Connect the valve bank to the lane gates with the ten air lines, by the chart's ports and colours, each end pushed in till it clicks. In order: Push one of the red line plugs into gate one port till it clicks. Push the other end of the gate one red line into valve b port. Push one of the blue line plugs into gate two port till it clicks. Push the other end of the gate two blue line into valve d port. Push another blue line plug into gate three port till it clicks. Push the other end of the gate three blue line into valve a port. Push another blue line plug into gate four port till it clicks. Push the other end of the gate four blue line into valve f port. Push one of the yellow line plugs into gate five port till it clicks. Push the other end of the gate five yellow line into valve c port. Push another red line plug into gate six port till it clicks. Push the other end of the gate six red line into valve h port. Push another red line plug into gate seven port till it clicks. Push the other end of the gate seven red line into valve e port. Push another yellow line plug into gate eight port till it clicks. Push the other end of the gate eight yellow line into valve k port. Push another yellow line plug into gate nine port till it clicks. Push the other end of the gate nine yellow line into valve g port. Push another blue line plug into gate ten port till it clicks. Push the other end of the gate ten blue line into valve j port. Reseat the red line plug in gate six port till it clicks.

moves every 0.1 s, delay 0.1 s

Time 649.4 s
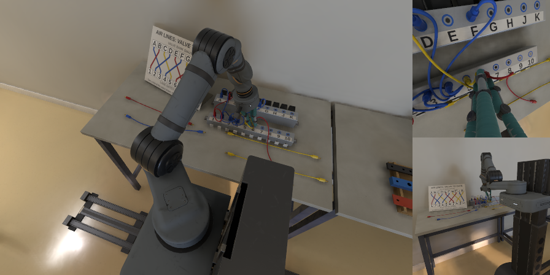C554 R555681403534594501592467519016e505571368

R501501499499500507510
R502500500499500513506
R505499501499500515500
R507499501500499516500
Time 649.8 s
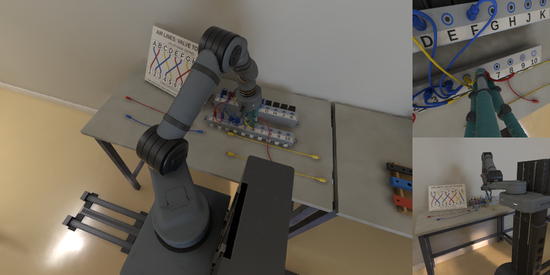C555 R556681402523597500596478519022e513570369

R507499501500499516500
R507500502500500515500
R504500502501500510500
hold
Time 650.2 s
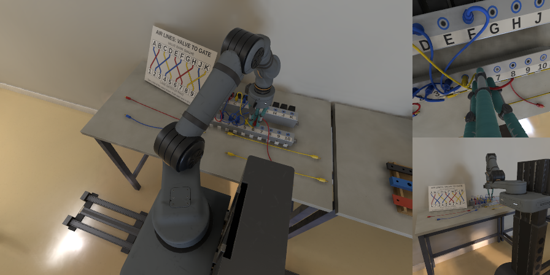C555 R559681403502600499598498519022e526572369

hold
R500500500500500500478
hold
R501500500
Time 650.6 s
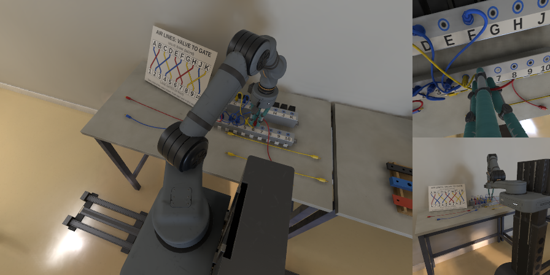C554 R559681403500600500598500520018e527572369

hold
hold
hold
R500500500
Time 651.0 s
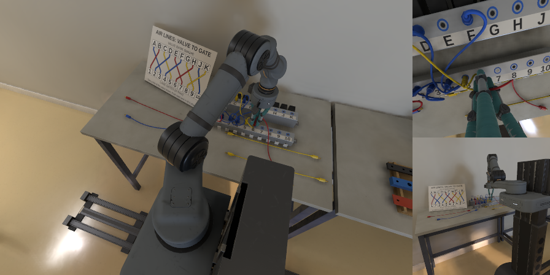C555 R559681403500600500598500520014e527572369

R500503500
R500507500
R500510500
R500512500
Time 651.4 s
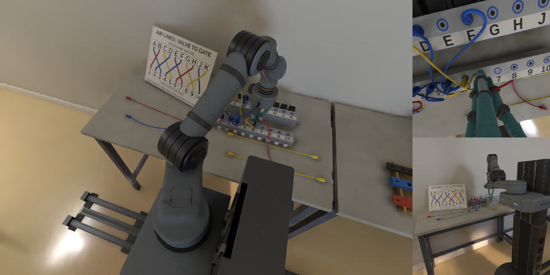C554 R559682403500600500598500520014e527573369

R500513500
R500513500
hold
hold
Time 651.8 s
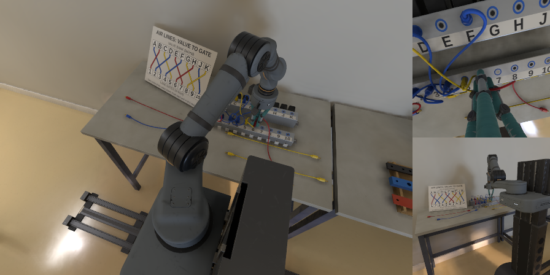C554 R559683404500600501598500520014e528574370

R499507500
R499503500
R499501500
R499500500
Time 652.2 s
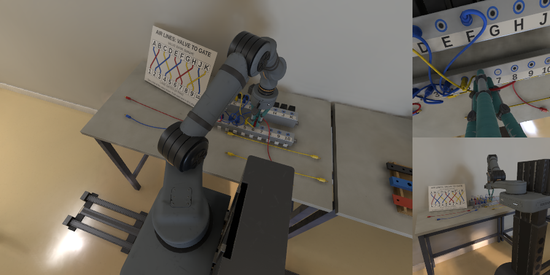C554 R559682403500600500598500520014e527573369

hold
R499501500
hold
hold
R499501500500500500513
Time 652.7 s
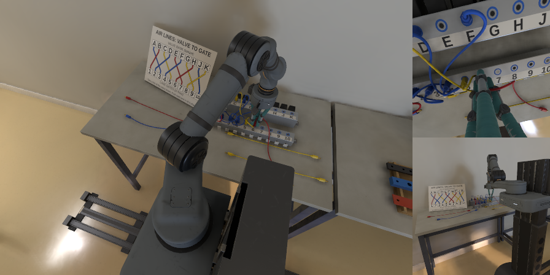C554 R559682403500600500598500520014e527573369

hold
hold
hold
hold
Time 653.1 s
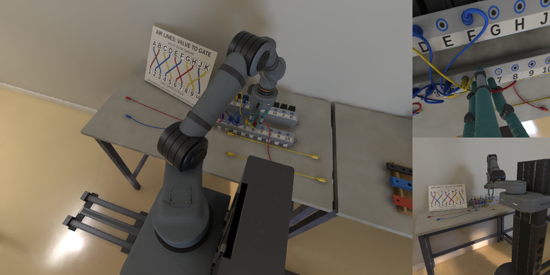C554 R559683403500600500598500520027e527573369

hold
R500493500500500500503
R500481500
R500470500
R500462500
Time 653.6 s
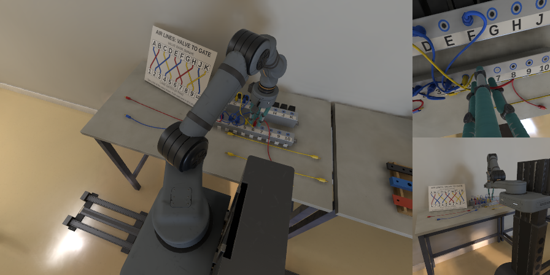C555 R559677403500600500598500520030e525569367

R500460500
R500463500
R500474500
R500488500
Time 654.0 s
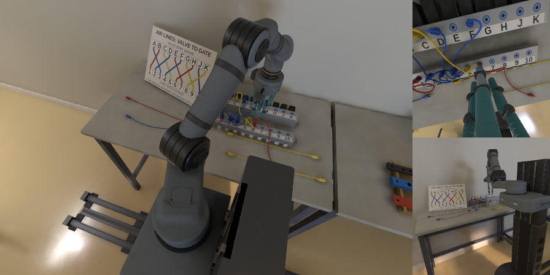C554 R559660403501600500598499520030e522562363

hold
hold
hold
B497500500
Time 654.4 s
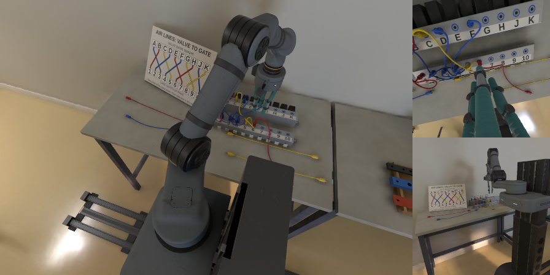C555 R559659403500600500598500519030e522562363

B488500500
B474500500
B461500500
B451500500
